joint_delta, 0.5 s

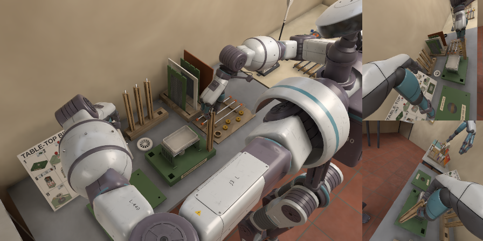R joints 61 34 -69 129 66 -71 -2, 396 88 269, -1 -1 -100, 5 100 -1, 6, tips 23 39 153, 24 77 155, 9 56 78. L joints 56 105 -52 115 121 -53 -41, 458 519 428, 0 0 -100, -71 71 0, 119, tips 22 14 152, 30 -130 154, 6 -130 154. Torso joints 562. Base. Camera -192 769 1241, 50 -43 -75, -66 -75 0

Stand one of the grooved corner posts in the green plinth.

R492500494496490506495494t501516495i502484495m500501500 L500499500499500499500500 B500500500
